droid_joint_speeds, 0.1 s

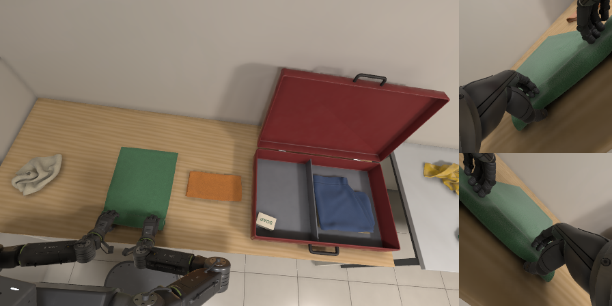R joints 27 42 -90 120 -26 -75 92, 361 -89 801, 25 3 -97, 96 9 25, 33, tips 13 17 104, 17 61 105, 3 62 105, -11 63 102, -23 65 92. L joints 21 38 -82 118 -26 -73 85, 364 70 800, 25 -3 -97, -96 10 -25, 33, tips 13 -16 104, 17 -62 105, 3 -63 105, -11 -63 102, -23 -64 92. Torso joints 788. Base. Camera 181 -328 1965, 45 -7 -89, 7 -99 12

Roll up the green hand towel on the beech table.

[-0.06, 0.01, 0.06, 0.00, -0.02, 0.02, -0.03, 0.59, 0.000, 0.000, 0.000, 0.000, 0.000, 0.000, 0.000, 0.000, 0.000, 0.000, 0.000, 0.000, 0.000, 0.000, 0.000, -0.05, -0.01, 0.06, 0.00, -0.01, 0.02, -0.04, 0.58, 0.000, 0.000, 0.000, 0.000, 0.000, 0.000, 0.000, 0.000, 0.000, 0.000, 0.000, 0.000, 0.000, 0.000, 0.000, -0.001, 0.000, 0.000, 0.00]
